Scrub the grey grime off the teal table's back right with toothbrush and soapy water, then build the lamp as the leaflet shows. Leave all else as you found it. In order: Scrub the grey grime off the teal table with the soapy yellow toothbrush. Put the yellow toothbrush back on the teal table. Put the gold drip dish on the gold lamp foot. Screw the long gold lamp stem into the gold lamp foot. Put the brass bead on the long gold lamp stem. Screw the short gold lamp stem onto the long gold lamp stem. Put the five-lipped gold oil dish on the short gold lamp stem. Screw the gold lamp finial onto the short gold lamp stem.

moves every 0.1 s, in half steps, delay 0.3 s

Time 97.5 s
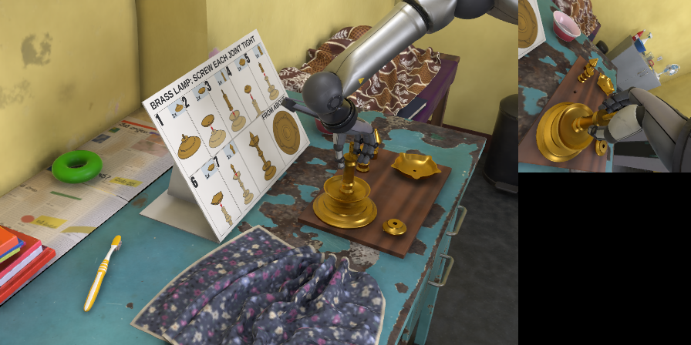C533 R547651493502600500568499573030t513518605i517560605m503561606r490561602e590571497

R501498494500358500500
R504496495498358501500
R504496495498358501500
R504498495498358501500
R505498496498372501500
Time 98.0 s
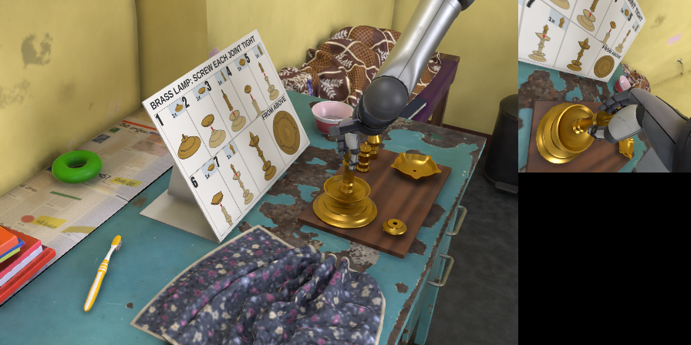C533 R546651492501600501467499594030t513518605i517560605m503561606r490561602e598561506

R505498496500416500500
R503498498500460500500
hold
hold
hold
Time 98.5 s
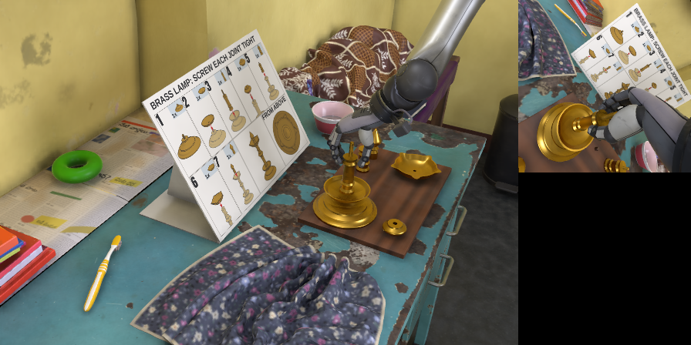C533 R547650492500600500406500533030t513518605i517560605m503561606r490561602e613558521

hold
hold
hold
R499500498
hold
hold
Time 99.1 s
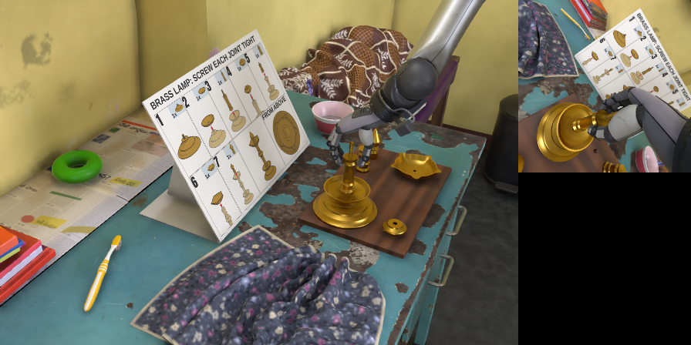C533 R547650492500600500405500531030t513518605i517560605m503561606r490561602e614558522

hold
Rt500506500i500494500m500494500r500495500
R502498499
Rt500501500i500494500m500494500r500495500
Ri500498499m500496499r500495500
Rt501509498i500496499r500493500
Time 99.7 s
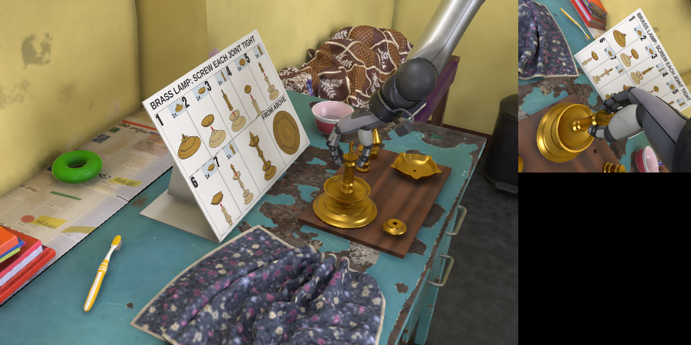C533 R547651492500600500405500531026t513519605i517557606m503558606r490559602e614558521

Rt501518496i500492498m500496498
Rt502524493i500489497m500494498
Rm500494497
Ri499488496m501492497r500499500
R499498498500502500500
